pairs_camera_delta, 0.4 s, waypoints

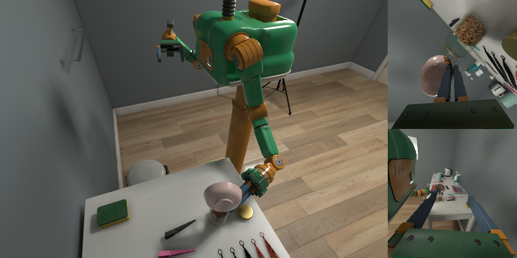R -92 -282 791, 12 72 -68, -99 7 -11, 80. L 106 227 581, -76 47 -46, 46 88 13, 6. Camera 669, -1 -74 -68

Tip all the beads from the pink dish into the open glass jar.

R: position x=-1 y=+0 z=+0 | L: position x=+1 y=-2 z=-2 rotation rx=-1.3 ry=+4.0 rz=-2.8 grip=-6
